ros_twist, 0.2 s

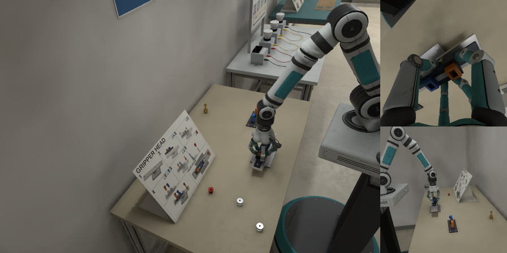R 400 199 82, -1 0 -100, 99 12 -1, 40, tips 0 -30 146, 45 -15 146, 14 23 145, -14 23 145, -48 -16 146. Base. Camera 112 1067 1004, 49 -59 -64, -82 -57 -9

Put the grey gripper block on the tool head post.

twist: {linear: {x: 0.000, y: 0.000, z: 0.000}, angular: {x: 0.00, y: 0.00, z: 0.00}}
gripper: {position: 0.043}
thumb: {thumb_x: 0.000, thumb_y: -0.017, thumb_z: 0.000}
index: {index_x: 0.017, index_y: -0.009, index_z: -0.003}
middle: {middle_x: 0.014, middle_y: 0.017, middle_z: 0.002}
ring: {ring_x: -0.009, ring_y: 0.017, ring_z: 0.002}
little: {little_x: -0.017, little_y: -0.009, little_z: -0.002}
cmd_vel: {linear: {x: 0.000, y: 0.000}, angular: {z: 0.00}}
